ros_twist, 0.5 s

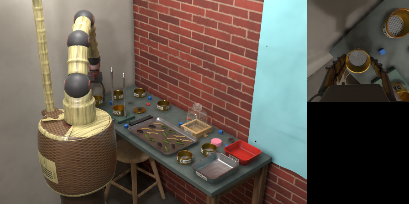R 457 465 816, 0 1 -100, 75 -66 0, 79. Base. Camera -989 -1632 2046, 61 65 -45, 73 -68 0

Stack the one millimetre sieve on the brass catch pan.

twist: {linear: {x: -0.066, y: -0.135, z: 0.185}, angular: {x: 0.00, y: 0.00, z: 0.00}}
gripper: {position: 0.068}
cmd_vel: {linear: {x: 0.000, y: 0.000}, angular: {z: 0.000}}
